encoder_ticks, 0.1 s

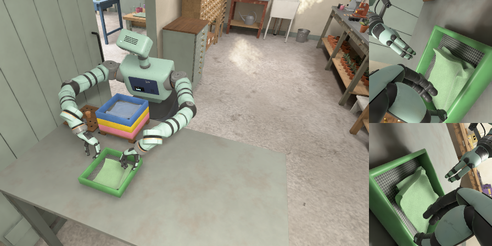R joints 104 42 -69 63 121 -65 -34, 708 -38 93, 34 -3 -94, 9 100 0, 24, tips 13 21 104, 18 58 106, 3 58 105. L joints 98 48 -59 50 137 -84 -58, 726 160 92, 34 -3 -94, 9 100 0, 24, tips 13 -21 104, 18 -58 105, 3 -57 105. Torso joints 116. Base. Camera 1276 510 858, -76 -16 -63, -24 97 4
3229,2521,1263,2762,3428,1309,1663,24,13,21,104,18,58,106,3,58,105,3162,2590,1376,2618,3611,1097,1384,24,13,-21,104,18,-58,105,3,-57,105,116,0,0,2048

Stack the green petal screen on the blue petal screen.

3225,2523,1262,2766,3425,1314,1662,22,13,23,104,18,55,106,3,57,105,3158,2588,1377,2616,3609,1100,1380,24,13,-21,104,18,-58,105,4,-58,105,115,0,0,2048
